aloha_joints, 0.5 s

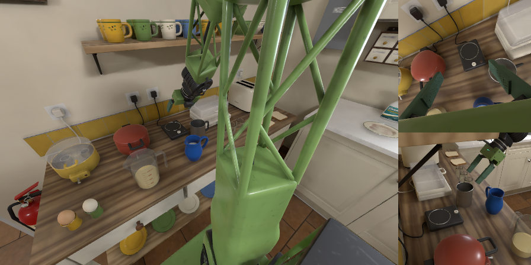R joints 21 2 134 69 16 103, 608 -150 244, 65 1 -76, -10 -99 -10, 104. Torso joints 556. Camera 11 145 591, 65 -45 -61, -57 -82 0
[0.373, 0.028, 2.344, 1.207, 0.271, 1.795, 1.00, 0.556]

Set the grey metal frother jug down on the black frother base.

[0.337, 0.093, 2.372, 1.510, -0.037, 1.840, 1.00, 0.556]
